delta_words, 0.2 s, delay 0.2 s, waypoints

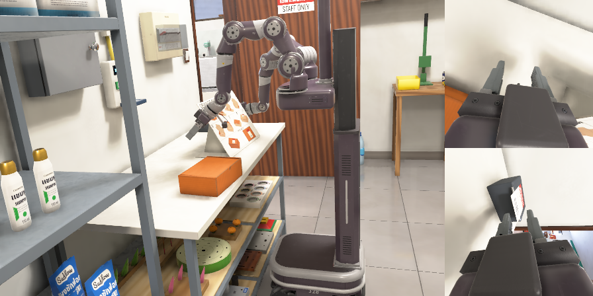R -2 461 2430, -93 21 30, -20 -98 7, 32. L -177 409 1760, -70 71 12, 17 1 99, 56. Base. Camera 1339, -2 27 96, 100 9 0

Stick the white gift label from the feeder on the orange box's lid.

R left 1 down 5 tipaway 0 L right 0 tipaway 0 B500500500
